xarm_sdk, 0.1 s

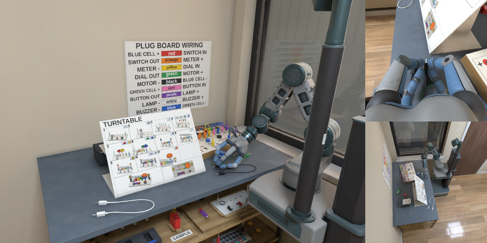R 363 161 40, 11 78 -61, 64 -53 -55, 17, tips 0 -18 158, 18 0 158, 0 18 156, -18 0 156. Base. Camera -467 866 610, 81 -49 -33, -51 -86 2
arm.set_servo_cartesian([363.2, 161.3, 39.8, -138.0, -34.1, 23.6])
arm.set_gripper_position(92)
arm.move_thumb(0.0, -18.4, 157.5)
arm.move_index(18.3, 0.0, 157.5)
arm.move_middle(0.0, 17.9, 156.1)
arm.move_ring(-17.7, 0.0, 155.6)
base.move(0.0, 0.0, 0.0)

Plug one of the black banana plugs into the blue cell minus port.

arm.set_servo_cartesian([366.4, 148.7, 85.4, -145.8, -35.6, 29.6])
arm.set_gripper_position(14)
arm.move_thumb(0.0, -18.3, 157.6)
arm.move_index(18.0, 0.0, 158.1)
arm.move_middle(0.0, 3.2, 148.3)
arm.move_ring(-2.9, 0.0, 148.0)
base.move(-0.1, 0.0, 0.0)
